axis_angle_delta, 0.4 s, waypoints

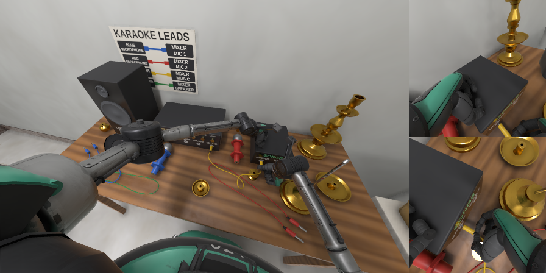R 452 -144 26, 32 61 -72, 10 -78 -62, 0, tips 18 37 106, 21 53 109, 6 43 70, -10 40 62, -21 39 56. L 555 -142 91, -10 -37 -92, -95 32 -3, 6, tips 20 -33 101, 18 -65 103, 6 -44 71, -10 -41 63, -22 -39 57. Base. Head 14 45. Camera 98 21 593, 65 17 -74, 24 -97 -1

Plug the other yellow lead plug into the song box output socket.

right position: 0.3 -0.1 -0.1; rotation: 0.74 -0.28 0.62 0.1; gripper: 0.0; thumb: 0.1 1.1 -0.6; index: 0.1 -1.2 -0.8; middle: 0.0 0.1 -0.4; ring: 0.0 0.2 -0.4; little: 0.0 0.1 -0.2
left position: -0.4 0.3 -2.5; rotation: 0.60 0.79 0.06 1.6; gripper: 1.3; thumb: -0.3 0.6 0.5; index: -0.1 -0.2 0.4; middle: 0.0 0.0 0.0; ring: 0.0 0.0 0.0; little: 0.0 0.0 0.0
base: 0.0 0.0 0.0
